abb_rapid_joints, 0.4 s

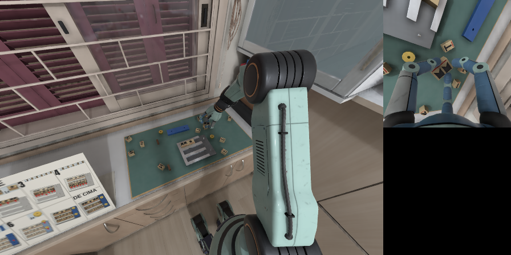R joints 22 29 98 42 42 -50, 523 -122 94, 28 30 -91, 96 -11 26, 29, tips 0 -23 147, 17 10 145, -21 14 147. Torso joints 188. Base. Camera 49 179 685, 60 -26 -75, -40 -92 0
MoveAbsJ [22.5,29.1,97.9,41.8,41.7,-49.6], vmax, fine, tool0;
g_MoveTo 29.0;
Set_thumb [0.0,-22.6,146.7];
Set_index [16.7,9.6,145.0];
Set_middle [-21.5,13.9,146.7];
Set_torso [188.3];
Set_base [0.0,0.0,0.0];

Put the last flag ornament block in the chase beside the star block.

MoveAbsJ [20.0,28.7,104.2,44.9,49.5,-84.2], vmax, fine, tool0;
g_MoveTo 14.1;
Set_thumb [0.0,-19.3,145.2];
Set_index [16.6,9.5,144.9];
Set_middle [-18.5,8.9,144.7];
Set_base [0.1,0.0,0.0];
